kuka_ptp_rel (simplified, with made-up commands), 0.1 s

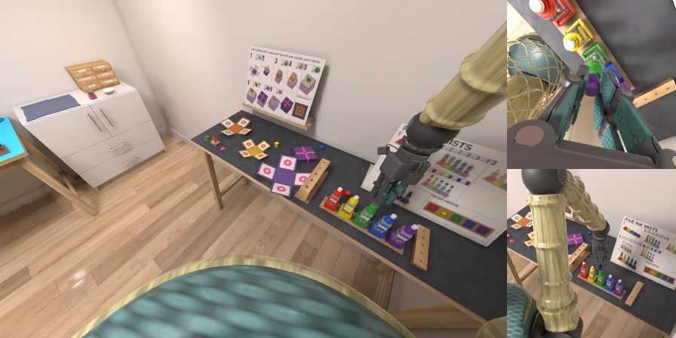R joints 159 -5 -15 130 11 -38 148, 513 -319 177, -13 -2 -99, 16 -99 0, 18. Torso joints 595. Camera 128 16 624, 67 14 -73, 21 -98 0

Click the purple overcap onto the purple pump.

PTP_REL {A1 -0.96, A2 -0.80, A3 -4.23, A4 0.40, A5 4.32, A6 -0.93, A7 -0.48}
GRIP(0.0)
